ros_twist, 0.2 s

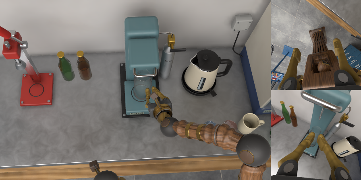R 593 -429 347, 78 -45 -44, -51 -86 0, 9. L 430 -30 444, 0 0 -100, 0 -100 0, 100. Camera 301 20 1510, 27 -32 -91, -75 -66 1

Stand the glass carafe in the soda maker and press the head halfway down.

right_twist: {linear: {x: -0.005, y: 0.002, z: 0.240}, angular: {x: 0.00, y: 0.00, z: 0.00}}
right_gripper: {position: 0.006}
left_twist: {linear: {x: 0.000, y: 0.000, z: 0.000}, angular: {x: 0.00, y: 0.00, z: 0.00}}
left_gripper: {position: 0.100}
